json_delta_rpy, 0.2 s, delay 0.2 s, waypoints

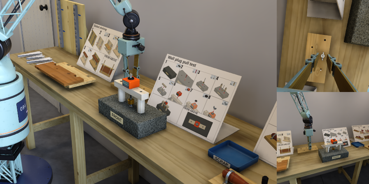R 727 68 75, 0 0 -100, -73 -68 0, 36. Base. Camera 877 -1684 766, -6 92 -39, 100 7 1

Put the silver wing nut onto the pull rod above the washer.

{"arm": {"position": {"x": 0.4, "y": -0.3, "z": -23.2}, "rotation": {"roll": -0.2, "pitch": -0.4, "yaw": -0.1}}, "base": {"forward": -0.2, "left": 0.3, "turn_left": 0.0}}
